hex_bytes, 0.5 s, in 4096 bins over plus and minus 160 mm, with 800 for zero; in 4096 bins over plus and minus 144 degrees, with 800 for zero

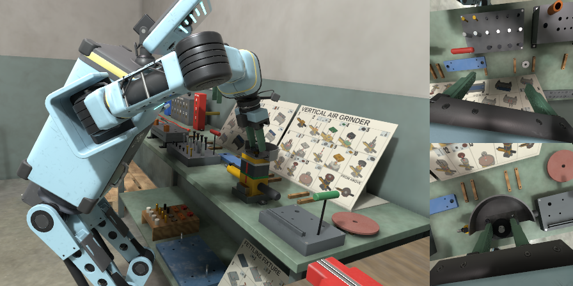R 148 237 963, 30 95 12, 46 -3 -89, 38. L 19 152 1435, 2 100 1, -18 0 98, 106. Base. Camera 407, 2 24 97, 100 -7 0

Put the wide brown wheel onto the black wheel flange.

83880575B8008008008BD80080080080080080009C800800800
